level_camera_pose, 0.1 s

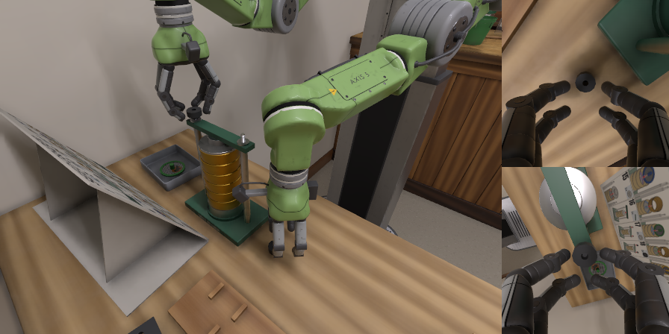R -127 225 500, 0 100 0, -88 0 -48, 36, tips 18 -26 147, 18 26 147, -18 14 143, -18 -14 143. L 52 422 330, 0 100 0, -5 0 100, 38, tips 19 27 147, 18 -27 147, -18 -27 146, -18 27 147. Camera 464, -2 60 80, 100 3 0
R468556375500600500412500452036t500500500i500500500m500500500r500500500 L513606332500600500495500600038t500500500i500500500m500500500r500500500

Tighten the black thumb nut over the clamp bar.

R468556375500600500413500452035t500499500i500499500m500510503r500490503 Lm500501501
